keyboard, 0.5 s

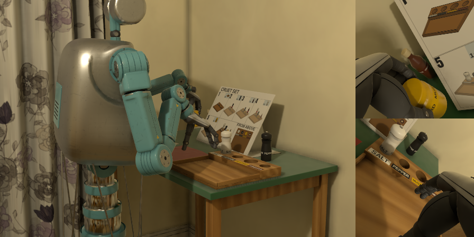R 76 401 1690, 0 100 0, 94 0 34, 96, tips 15 -12 123, 21 106 124, 4 106 125. L 78 388 2313, 1 100 1, -56 1 -83, 46, tips 15 -15 125, 22 -76 126, 4 -75 126. Base. Camera 1294, 0 17 98, 100 1 0

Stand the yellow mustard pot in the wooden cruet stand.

L> d8 r23 s110 e13 x15
